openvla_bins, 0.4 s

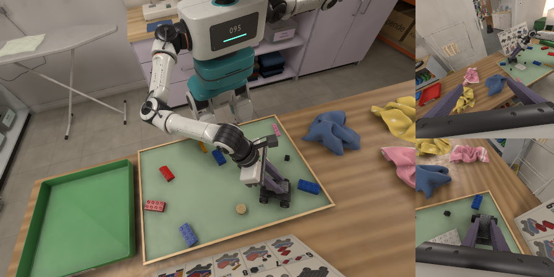R 224 144 609, 67 55 50, -24 79 -56, 30. L 505 -471 617, 5 100 -6, -97 7 23, 128. Base. Camera 674, -9 -59 -80

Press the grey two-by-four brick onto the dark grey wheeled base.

128 133 134 128 128 128 0 128 128 128 128 128 128 255 128 128 128
